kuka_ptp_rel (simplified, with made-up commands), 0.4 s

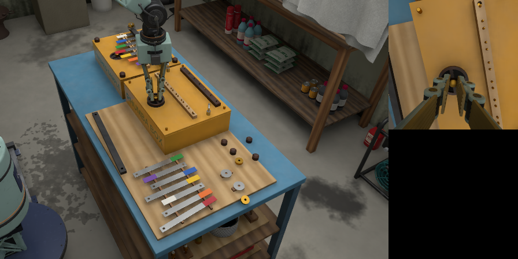R joints 11 26 108 0 46 -82, 709 -136 160, 0 0 -100, 94 -33 0, 15. Torso joints 17. Base. Camera 206 -1215 1072, 39 62 -68, 86 -51 3

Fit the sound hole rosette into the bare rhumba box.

PTP_REL {A1 0.01, A2 0.48, A3 0.46, A4 -0.01, A5 -0.94, A6 -0.01}
GRIP(9.4)
